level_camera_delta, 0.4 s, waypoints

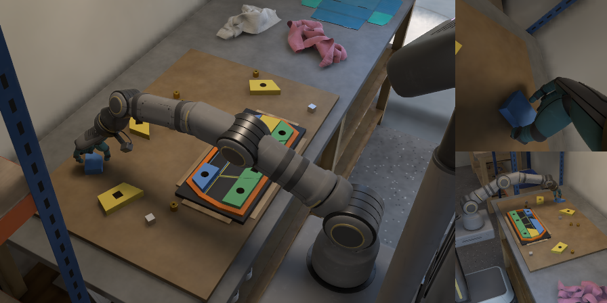R -329 920 938, -3 98 21, -99 0 -14, 33, tips 13 8 104, 13 71 105, 5 36 62. Base. Camera 1798, 1 69 73, 100 -1 0

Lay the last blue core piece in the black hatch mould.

R500503500500500500495t500504500i500496500m500500500 B500500500
